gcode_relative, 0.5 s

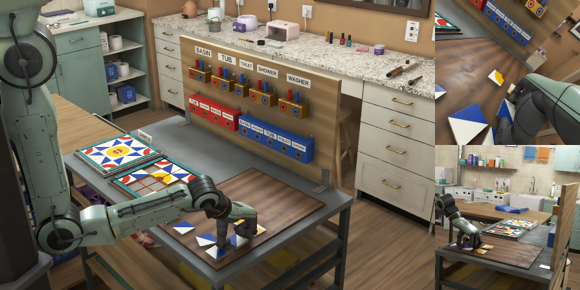R 447 -254 11, 2 0 -100, 95 -31 2, 25, tips 22 25 129, 22 86 131, 8 53 90, -13 48 79. Base. Camera -563 -786 893, 78 44 -45, 48 -88 -4

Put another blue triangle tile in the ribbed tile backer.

G91 G1 X7.2 Y18.8 Z25.0 A0.0 B0.0 C0.0 S10.1
M100 (thumb) 0.0 8.2 -1.0
M100 (index) 1.2 -6.3 -1.6
M100 (middle) 0.0 -0.5 -6.8
M100 (ring) 0.0 -0.4 -6.4
